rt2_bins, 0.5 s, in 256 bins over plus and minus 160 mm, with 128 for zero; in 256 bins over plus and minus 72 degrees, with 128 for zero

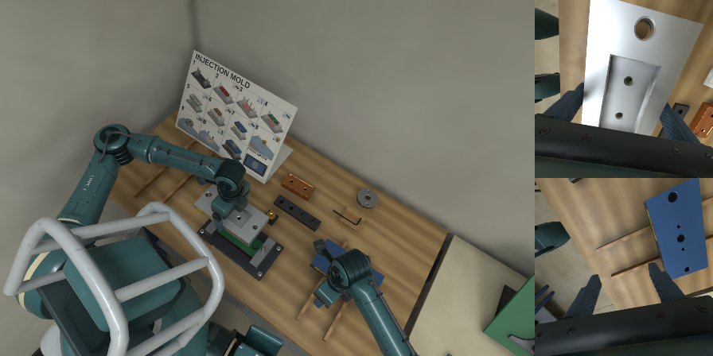R 315 -308 166, 1 0 -100, 94 -33 1, 71. L 404 25 131, 0 0 -100, 99 -15 0, 100. Base. Camera 29 -206 1042, 50 18 -85, 45 -89 7

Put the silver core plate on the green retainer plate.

0 128 128 128 128 128 128 91 113 99 122 128 128 128 47 128 128 128
